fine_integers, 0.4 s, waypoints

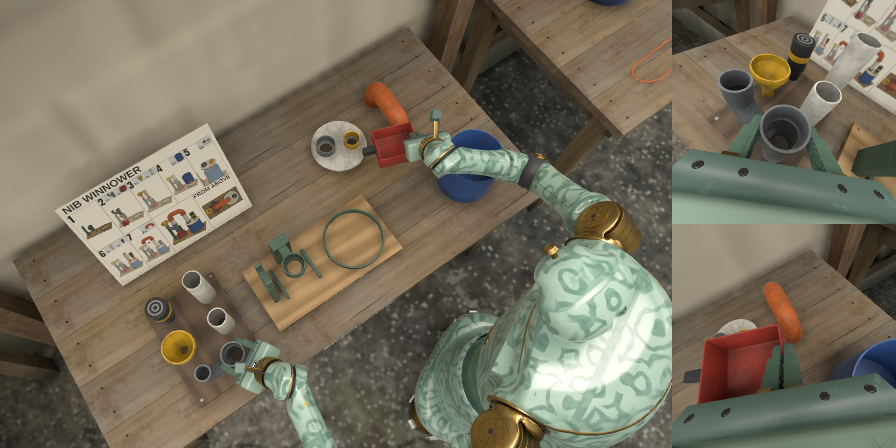R 572 -343 184, 52 -46 -72, -67 -74 -1, 2. L 666 374 113, 79 8 -61, 11 -99 2, 59. Base. Camera 376 373 1495, 17 -29 -94, -85 -53 0
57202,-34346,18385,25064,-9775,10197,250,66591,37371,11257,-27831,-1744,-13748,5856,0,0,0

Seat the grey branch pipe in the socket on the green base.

59398,-23051,17457,28051,-3965,11453,14,66627,37403,11132,-27847,-1758,-13739,4371,2,2,0
